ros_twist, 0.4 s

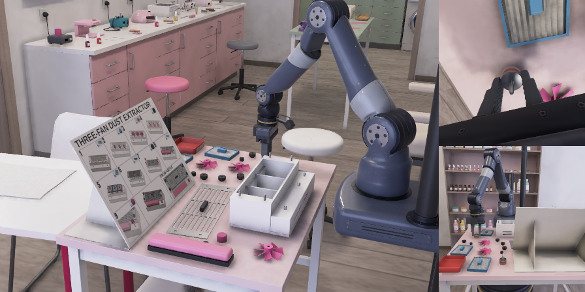R 452 -186 30, 0 0 -100, -1 100 0, 30. Base. Camera -3 1469 718, 33 -87 -35, -93 -36 2

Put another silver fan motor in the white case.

twist: {linear: {x: -0.008, y: 0.025, z: 0.126}, angular: {x: 0.00, y: 0.00, z: 0.00}}
gripper: {position: 0.022}
cmd_vel: {linear: {x: 0.000, y: 0.000}, angular: {z: 0.000}}
